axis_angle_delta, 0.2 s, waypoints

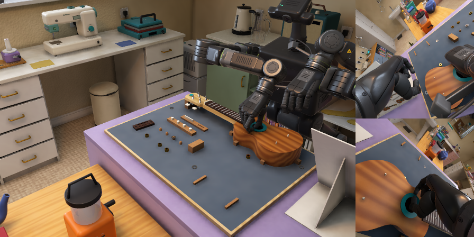R 436 106 72, 0 -2 -100, 100 0 0, 1, tips 18 34 107, 19 55 108, 6 45 63, -10 43 56, -22 42 51. L 432 237 202, 0 0 -100, -100 0 0, 10, tips 18 -29 107, 18 -65 108, 7 -43 74, -10 -40 66, -22 -39 59. Base. Camera 1246 668 686, -55 -66 -51, -77 64 -1

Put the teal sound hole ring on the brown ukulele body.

right position: 0.0 0.0 -0.1; rotation: 0.28 0.95 0.13 0.4; gripper: 0.0; thumb: 0.0 0.6 -0.3; index: 0.1 -0.4 -0.2; middle: 0.0 0.0 0.0; ring: 0.0 -0.1 0.0; little: 0.0 0.0 0.0
left position: 0.0 0.0 0.0; rotation: 1.00 -0.06 0.03 0.1; gripper: 1.0; thumb: 0.0 0.1 0.0; index: 0.0 0.0 0.0; middle: 0.0 0.0 -0.1; ring: 0.0 0.0 0.0; little: 0.0 0.0 -0.1
base: 0.0 0.0 0.0
